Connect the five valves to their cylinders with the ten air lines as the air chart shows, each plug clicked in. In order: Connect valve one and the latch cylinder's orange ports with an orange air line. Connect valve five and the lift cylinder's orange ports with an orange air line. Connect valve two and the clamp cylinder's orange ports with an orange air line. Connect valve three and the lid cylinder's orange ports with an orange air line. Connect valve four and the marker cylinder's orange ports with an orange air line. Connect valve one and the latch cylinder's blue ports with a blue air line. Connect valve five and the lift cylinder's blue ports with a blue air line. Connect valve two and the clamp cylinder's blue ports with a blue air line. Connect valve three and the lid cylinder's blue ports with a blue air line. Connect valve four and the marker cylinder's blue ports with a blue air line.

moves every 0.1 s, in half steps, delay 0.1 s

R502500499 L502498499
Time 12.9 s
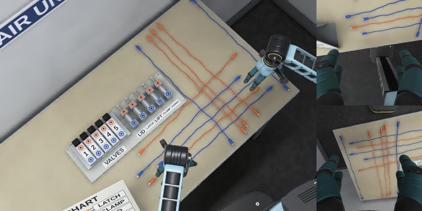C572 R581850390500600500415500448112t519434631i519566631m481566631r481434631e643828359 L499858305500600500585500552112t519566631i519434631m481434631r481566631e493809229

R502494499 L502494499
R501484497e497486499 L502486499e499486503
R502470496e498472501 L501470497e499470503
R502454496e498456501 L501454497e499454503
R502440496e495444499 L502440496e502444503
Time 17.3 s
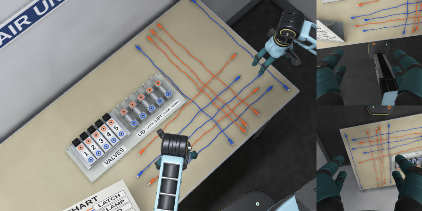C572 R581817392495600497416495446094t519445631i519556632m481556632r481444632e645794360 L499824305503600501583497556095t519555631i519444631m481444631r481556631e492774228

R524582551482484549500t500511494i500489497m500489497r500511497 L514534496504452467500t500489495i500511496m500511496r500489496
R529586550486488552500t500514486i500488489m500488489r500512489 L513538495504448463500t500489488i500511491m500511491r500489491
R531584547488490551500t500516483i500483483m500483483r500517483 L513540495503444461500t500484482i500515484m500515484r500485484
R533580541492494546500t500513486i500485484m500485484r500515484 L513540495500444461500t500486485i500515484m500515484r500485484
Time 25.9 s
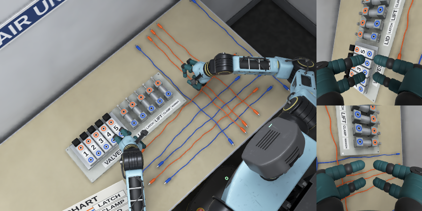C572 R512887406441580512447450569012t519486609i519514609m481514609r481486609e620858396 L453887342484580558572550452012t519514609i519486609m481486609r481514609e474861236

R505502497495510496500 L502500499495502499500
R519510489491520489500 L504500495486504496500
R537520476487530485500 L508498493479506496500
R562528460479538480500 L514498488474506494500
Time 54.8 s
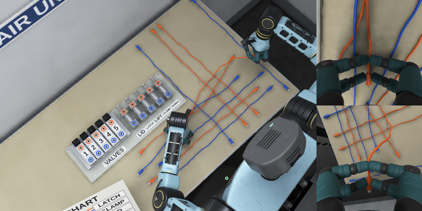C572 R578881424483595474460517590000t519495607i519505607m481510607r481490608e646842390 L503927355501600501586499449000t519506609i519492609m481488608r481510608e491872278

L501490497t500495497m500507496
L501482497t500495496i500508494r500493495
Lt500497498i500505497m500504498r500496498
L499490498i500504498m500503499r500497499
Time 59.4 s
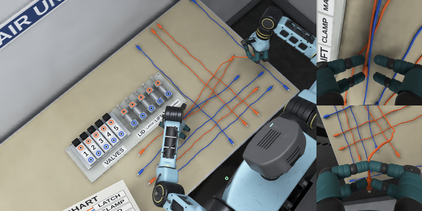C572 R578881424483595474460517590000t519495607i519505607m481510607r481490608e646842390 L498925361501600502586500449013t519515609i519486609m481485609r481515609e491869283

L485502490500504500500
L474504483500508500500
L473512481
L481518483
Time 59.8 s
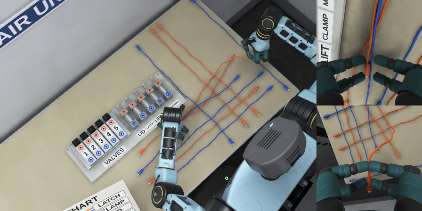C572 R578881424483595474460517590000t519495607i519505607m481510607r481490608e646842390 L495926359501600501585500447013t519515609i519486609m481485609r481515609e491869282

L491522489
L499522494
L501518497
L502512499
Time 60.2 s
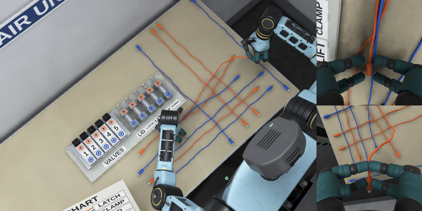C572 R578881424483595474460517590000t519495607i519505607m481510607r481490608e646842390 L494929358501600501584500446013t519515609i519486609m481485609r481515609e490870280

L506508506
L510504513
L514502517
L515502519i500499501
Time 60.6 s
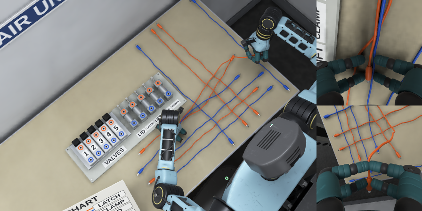C572 R578881424483595474460517590000t519495607i519505607m481510607r481490608e646842390 L494931359501600501584500446012t519515609i519486608m481485609r481515609e491870282

L510504513t500500501m500500501r500500501
L504508507
L498508501
L495510503
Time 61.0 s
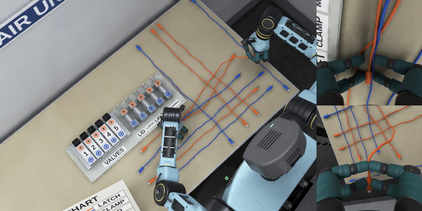C572 R578881424483595474460517590000t519495607i519505607m481510607r481490608e646842390 L496931361501600501584500446012t519515609i519486608m481486609r481514609e493869284

hold
Li500498502
hold
hold
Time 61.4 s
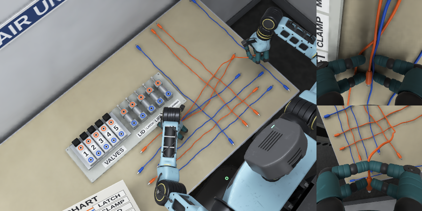C572 R579881424483595474460517590000t519495607i519505607m481510607r481490608e646842390 L495931361501600501584500446012t519515609i519487608m481486608r481515608e493869285

Lm500498502r500500502
Li500497503
hold
L497508502
L497504502i500496503
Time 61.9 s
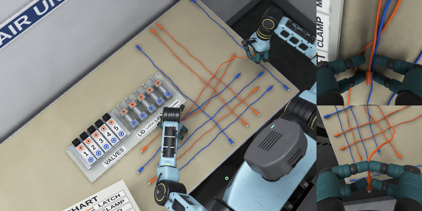C572 R579881424483595474460517590000t519495607i519505607m481510607r481490608e646842390 L495931361501600501584500446012t519515609i519487608m481487608r481514608e493869285

L498500504m500497502
Lr500500502
L500502504i500496503m500497502
L501506502
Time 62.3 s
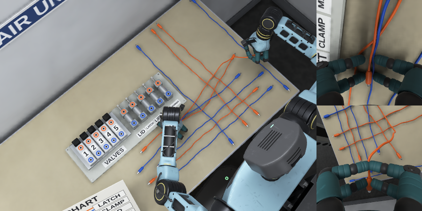C572 R578881424483595474460517590000t519495607i519505607m481510607r481490608e646842390 L495930362501600501584500446012t519515609i519486609m481486609r481514609e493869285

L502510499i500496503
hold
Lr500501502
L500510500t500500499m500499502
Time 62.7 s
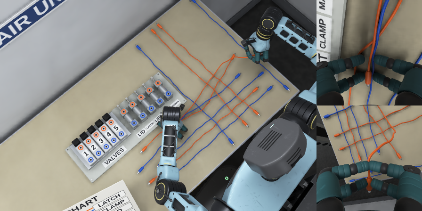C572 R578881424483595474460517590000t519495607i519505607m481510607r481490608e646842390 L495930362500600502584500446013t519515610i519485609m481485609r481514609e493869285

hold
Lr500502502
hold
Lt500495500i500504501m500504501r500496501
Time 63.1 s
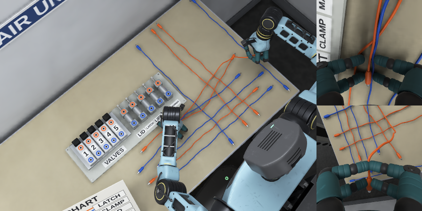C572 R578881424483595474460517590000t519495607i519505607m481510607r481490608e646842390 L495930362500600502584501446013t519514609i519485609m481485609r481514609e493869285

Li500505500m500505500r500495500
Li500505500
L503510498t500495500i500499500m500499500r500500501
Lt500495500i500499500
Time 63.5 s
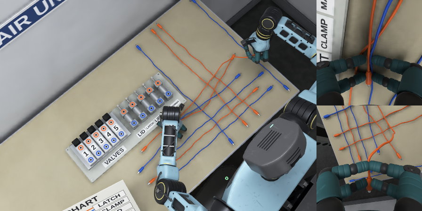C572 R578881424483595474460517590000t519495607i519505607m481510607r481490608e646842390 L495931363500600502584501446006t519510609i519488609m481487609r481512609e493868285

Lt500495500
Lt500495500r500501501
Lt500495500i500499501
Lt500500499r500500501
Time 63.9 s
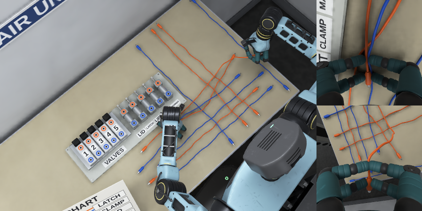C572 R578881424483595474460517590000t519495607i519505607m481510607r481490608e646842390 L495931362501600502584500446003t519506609i519487608m481486608r481511608e493869285

Lt500498498i500505498m500505498r500496498
Lt500496496i500509495m500509495r500492495
Lt500493495i500511494m500511494r500490494
hold
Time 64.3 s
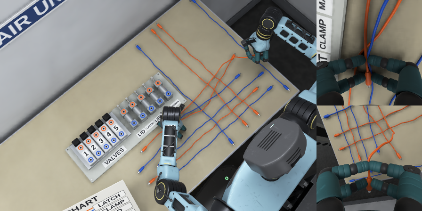C572 R578881424483595474460517590000t519495607i519505607m481510607r481490608e646842390 L495931362501600502584500446001t519505608i519487607m481487607r481510608e493869285

Li500509495
L501502497
L501500497t500495496
L501496497
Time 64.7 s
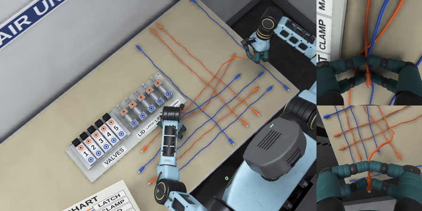C572 R578881424483595474460517590000t519495607i519505607m481510607r481490608e646842390 L495931363501600502584500446000t519504608i519488607m481488607r481510607e493869285

L501490497e491494501
L501482497
L501476497
L501476497t500494496
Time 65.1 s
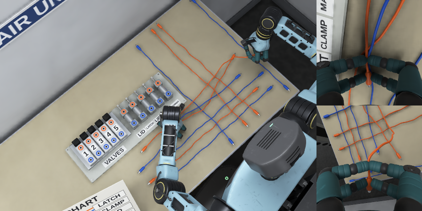C572 R578881424483595474460517590000t519495607i519505607m481510607r481490608e646843390 L495930363501600501584500446000t519504608i519489607m481488607r481510608e492868285

L501482497
hold
Lr500490493
hold
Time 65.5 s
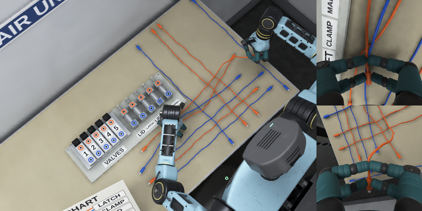C572 R578881424483595474460517590000t519495607i519505607m481510607r481490608e646843390 L495927363501600501584500446000t519504609i519489607m481488607r481510608e491868285

Lt500494495
hold
hold
hold
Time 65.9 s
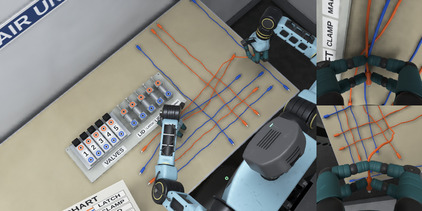C572 R578881424483595474460517590000t519495607i519505607m481510607r481490608e646843390 L495927363501600501584500446000t519504608i519489607m481488607r481509608e491868285

hold
hold
hold
L501490497
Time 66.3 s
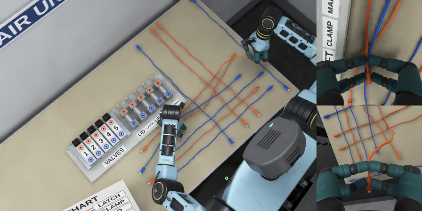C572 R578881424483595474460517590000t519495607i519505607m481510607r481490608e646843390 L495927363501600501584500446000t519504608i519489607m481488607r481509608e491868285

L501482497t500491492i500514490m500514490r500486488
Lt500488489i500518485m500518485r500482483
Lr500481483
hold
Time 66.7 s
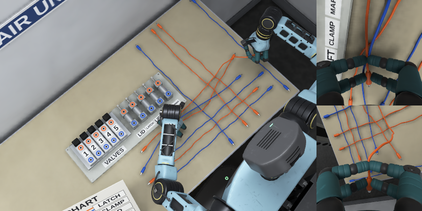C572 R578881424483595474460517590000t519495607i519505608m481510607r481490608e646843390 L495925363501600501584500446000t519504608i519490607m481489607r481509608e491867285

hold
L501498497m500518485
hold
hold
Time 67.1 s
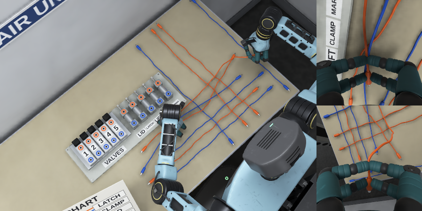C572 R578881424483595474460517590000t519495606i519505608m481510607r481490608e646843390 L495925363501600501584500446000t519503608i519491607m481489607r481509608e491867285

hold
hold
hold
hold
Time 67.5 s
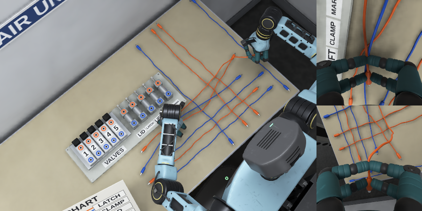C572 R578881424483595474460517590000t519495606i519505608m481510607r481490608e646843390 L495924363501600501584500446000t519503608i519491607m481489607r481509608e491867285

hold
L503504494
L507512492
L510522490
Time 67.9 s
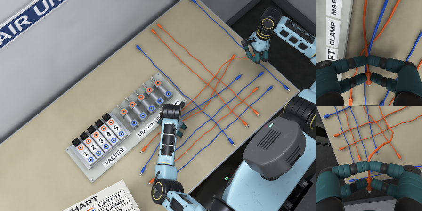C572 R578881424483595474460517590000t519495607i519505608m481510607r481490608e646843390 L496925362501600501584500446000t519503608i519491607m481489607r481509608e491867285

L511528491
L509528492
L506524494
hold
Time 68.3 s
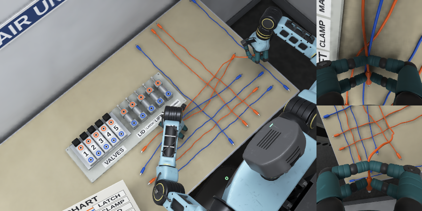C572 R578881424483595474460517590000t519495606i519505607m481510607r481490608e646843390 L497929361501600501584500446000t519503608i519491607m481489607r481509608e492869284

hold
hold
hold
L501504497t500490491i500515487m500517486r500483484
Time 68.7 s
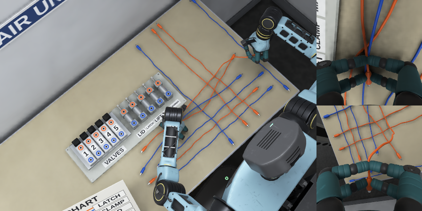C572 R578881424483595474460517590000t519495606i519505607m481510607r481490608e646843390 L497930361501600501584500446000t519503608i519491607m481489607r481509608e492869284

Lt500497496i500509494m500510493r500490492
L501504497t500507500i500499500m500501500r500501498
Lt500511501i500495502m500496502r500505500
L501502497t500512502i500493503m500496503r500505500
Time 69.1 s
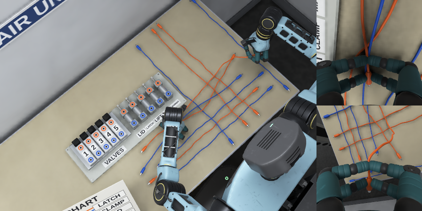C572 R578881424483595474460517590000t519495606i519505607m481510607r481490608e646843390 L497930361501600501584500446000t519505607i519491607m481489606r481510609e492869284

L501500497m500495503r500504500
L499496498t500502500i500497501m500495504
L499494498m500495505r500501500
Li500501500m500494505r500499500
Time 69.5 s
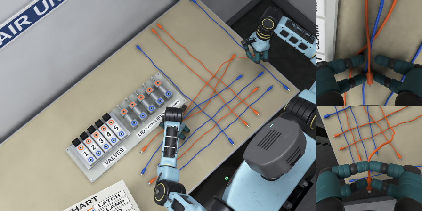C572 R578881424483595474460517590000t519495606i519505607m481510607r481490608e646843390 L498930361501600501584500446015t519516609i519485609m481488606r481516609e492869284

L498496497t500499500i500501500
Lm500495504
hold
hold
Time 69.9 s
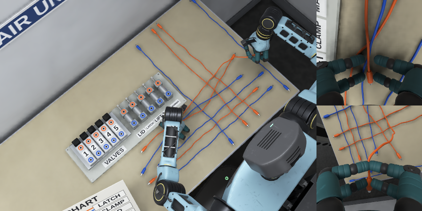C572 R578881424483595474460517590000t519495606i519505607m481510607r481490608e646842390 L497930361501600501584500446013t519515609i519486609m481485609r481515609e492869284

L499500498
hold
hold
L504498495m500497502
L510498490
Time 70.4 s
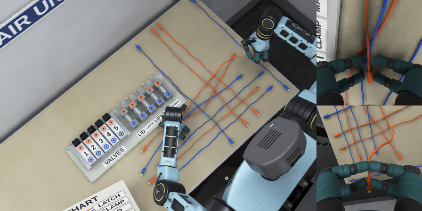C572 R578881424483595474460517590000t519495606i519505607m481510607r481490608e646842390 L497930361501600501584500446012t519514609i519486609m481485610r481515609e492869284

L519498485
L526498481
L531500478m500501500
L533500477m500502499
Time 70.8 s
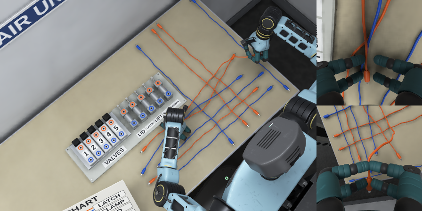C572 R578881424483595474460517590000t519495606i519505607m481510607r481490608e646843390 L499929360500600502584500446012t519514609i519486609m481481611r481515609e492870282

L527500480m500503498
L520500486m500503498
L508498493
L499494498m500502499
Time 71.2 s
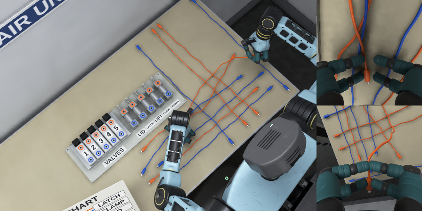C572 R578881424483595474460517590000t519495606i519505607m481510607r481490608e646843390 L504929357501600502584500446012t519514609i519486609m481484610r481515609e493872280

hold
hold
hold
hold
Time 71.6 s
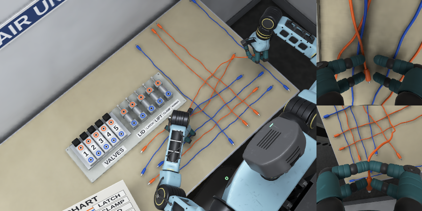C572 R578881424483595474460517590000t519495606i519505607m481510607r481490608e646843390 L504929357501600501584500446012t519514609i519486609m481485609r481515609e493872280

hold
L498498501500490500500
L495498503500480500500
L494500506500474500500
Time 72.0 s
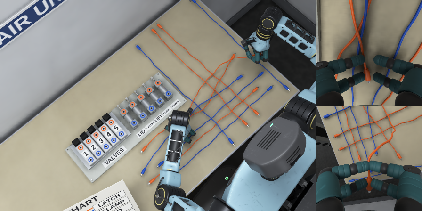C572 R578881424483595474460517590000t519495606i519505607m481510607r481490608e646843390 L504929357501600501585500447012t519514609i519486609m481485609r481515609e493872280

L493504504500476500500
L495504503502482499500
L499504498
L506502494502502499500
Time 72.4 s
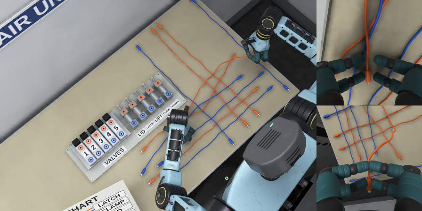C572 R578881424483595474460517590000t519495606i519505607m481510607r481490608e646843390 L503929358501600501591500458012t519514609i519486609m481485609r481515609e494872281

L511500491500512500500
L516500488500518500500
L517500486500522500500
L517500486500520500500
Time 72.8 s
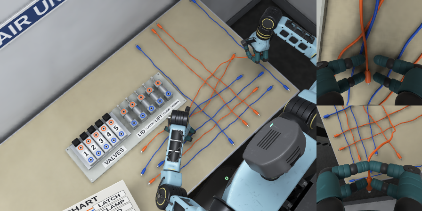C572 R578881424483595474460517590000t519495606i519505607m481510607r481490608e646843390 L504929358501600502589500455012t519514609i519486609m481485609r481515609e494872280

L514500488500516500500
L508500491500508500500
L502500496500502500500
L501498497500498500500
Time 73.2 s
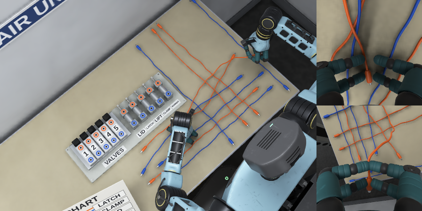C572 R578881424483595474460517590000t519495606i519505607m481510607r481490608e646843390 L506929356501600502585500447012t519514609i519486609m481485609r481515609e494873279

hold
hold
hold
L496500500500486500500
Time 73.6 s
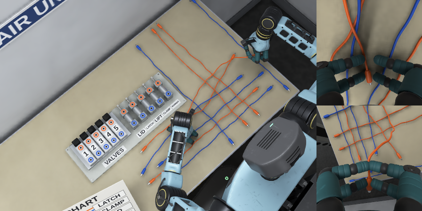C572 R578881424483595474460517590000t519495606i519505607m481510607r481490608e646843390 L506929356501600501585500448012t519514609i519486609m481485609r481515609e494873279

L493502504501476502500
L495506503501472502500e504498507
L497508502501476502500
L499510498500484500500
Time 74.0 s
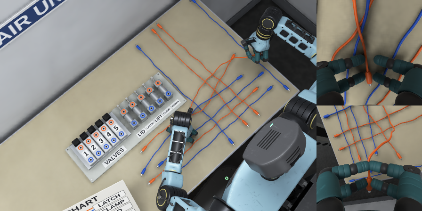C572 R578881424483595474460517590000t519495606i519505607m481510607r481490608e646842390 L506930357501600502590500456012t519514609i519486609m481485609r481515609e495873280

L501510497
L504510495
L506510494
L506510494r500501501
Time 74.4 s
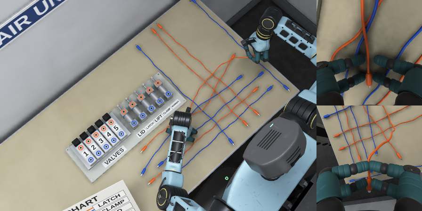C572 R578881424483595474460517590000t519495606i519505607m481510607r481490608e646842390 L505931357500600502593500463012t519514609i519486609m481486608r481514608e495873280

Li500499501r500501502
Lt500501501m500500502
hold
Lm500499503r500502503
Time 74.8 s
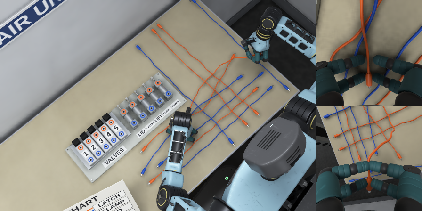C572 R578881424483595474460517590000t519495606i519505607m481510607r481490608e646842390 L505931357500600502593500463012t519514608i519486608m481486608r481513608e495873280

Lt500502502r500503503
hold
R501498497 L504510495i500499502
Lt500497501i500504501m500503502r500497502
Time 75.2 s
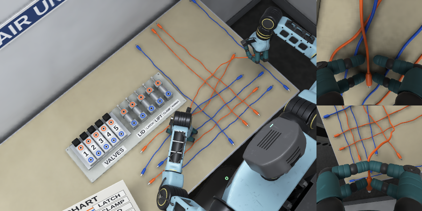C572 R578881424483595474460517590000t519495607i519505607m481510607r481490608e646842390 L506931357500600501593500463012t519514609i519485609m481486608r481513608e495873280

Lt500496501m500504502
Lt500495500i500505500m500504501r500496501
Lt500495500i500505500m500499500r500501500
Lt500495500i500505500
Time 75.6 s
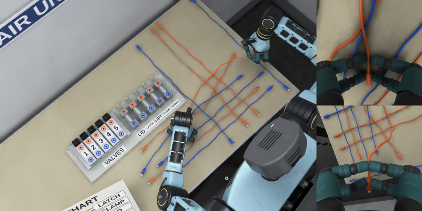C572 R579881424483595474460517590000t519495606i519505607m481510607r481490608e646842390 L506931357500600501593500463004t519509609i519489609m481487609r481511609e495873280

Lt500495501i500505501m500499501r500502501
Lt500500501i500500501r500500501
Lt500498498i500504497m500504498r500496498
Lt500495496i500508494m500508495r500492495
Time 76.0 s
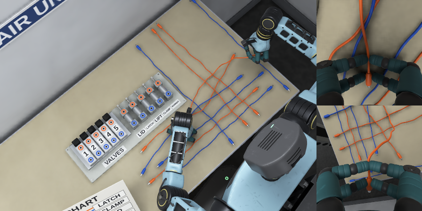C572 R579881424483595474460517590000t519495606i519505607m481510607r481490608e646842390 L506931357501600502593500463000t519507609i519491609m481486608r481512608e495873280

Lt500493495i500511493m500511494r500489494
Lt500494496
L500506496m500509495r500491495
L500504496
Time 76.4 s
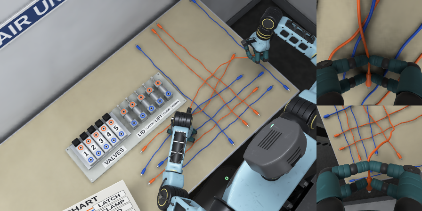C572 R578881424483595474460517590000t519495607i519505607m481510607r481490608e646842390 L506931357501600502593500463000t519507608i519492608m481488607r481510607e495873280

L501502497
L501498497
L501492497
L501486497
